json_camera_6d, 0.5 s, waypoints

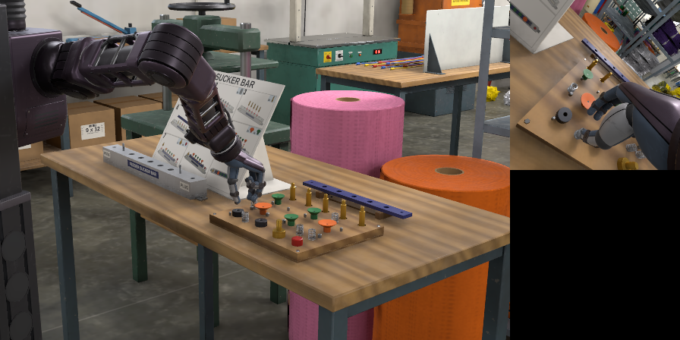R -22 57 1566, 0 96 27, 81 -16 56, 23, tips 13 22 105, 20 57 106, 5 57 105, -8 34 56, -18 33 50. Base. Camera 550, 0 -96 -27
{"arm": {"position": [-0.022, 0.057, 1.566], "rotation": [-0.582, -0.223, 0.782, 0.813, -0.156, 0.560], "gripper": 0.023, "thumb": [0.013, 0.022, 0.105], "index": [0.020, 0.057, 0.106], "middle": [0.005, 0.057, 0.105], "ring": [-0.008, 0.034, 0.056], "little": [-0.018, 0.033, 0.050]}, "base": [0.000, 0.000, 0.000]}

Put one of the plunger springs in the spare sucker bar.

{"arm": {"position": [-0.021, 0.063, 1.561], "rotation": [-0.583, -0.221, 0.782, 0.812, -0.155, 0.562], "gripper": 0.023, "thumb": [0.013, 0.021, 0.105], "index": [0.020, 0.057, 0.106], "middle": [0.005, 0.058, 0.105], "ring": [-0.009, 0.034, 0.056], "little": [-0.018, 0.033, 0.050]}, "base": [0.000, 0.000, 0.000]}
